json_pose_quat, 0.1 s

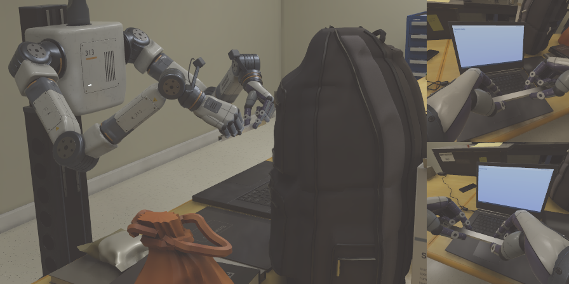R 659 -45 924, 0 62 -79, 100 0 0, 3, tips 15 31 124, 17 54 125, 6 44 71, -10 40 63, -21 39 57. L 660 44 925, 0 -64 -77, -100 0 0, 4, tips 16 -31 125, 16 -57 126, 6 -44 66, -10 -42 59, -22 -41 53. Base. Camera 1552 -1428 1343, -55 79 -26, 82 57 -3
{"right": {"position": [0.659, -0.045, 0.924], "rotation": [0.231, -0.668, -0.668, -0.232], "gripper": 0.003, "thumb": [0.015, 0.031, 0.124], "index": [0.017, 0.054, 0.125], "middle": [0.006, 0.044, 0.071], "ring": [-0.010, 0.040, 0.063], "little": [-0.021, 0.039, 0.057]}, "left": {"position": [0.660, 0.044, 0.925], "rotation": [0.243, 0.665, -0.664, 0.241], "gripper": 0.004, "thumb": [0.016, -0.031, 0.125], "index": [0.016, -0.057, 0.126], "middle": [0.006, -0.044, 0.066], "ring": [-0.010, -0.042, 0.059], "little": [-0.022, -0.041, 0.053]}, "base": [0.000, 0.000, 0.000]}

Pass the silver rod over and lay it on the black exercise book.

{"right": {"gripper": 0.000, "thumb": [0.016, 0.042, 0.121], "index": [0.018, 0.045, 0.121], "middle": [0.006, 0.044, 0.069], "ring": [-0.010, 0.040, 0.061], "little": [-0.020, 0.039, 0.055]}, "left": {"position": [0.660, 0.044, 0.927], "rotation": [0.230, 0.668, -0.668, 0.232], "gripper": 0.011, "thumb": [0.016, -0.024, 0.125], "index": [0.015, -0.065, 0.126], "middle": [0.006, -0.044, 0.067], "ring": [-0.010, -0.041, 0.060], "little": [-0.022, -0.041, 0.054]}}
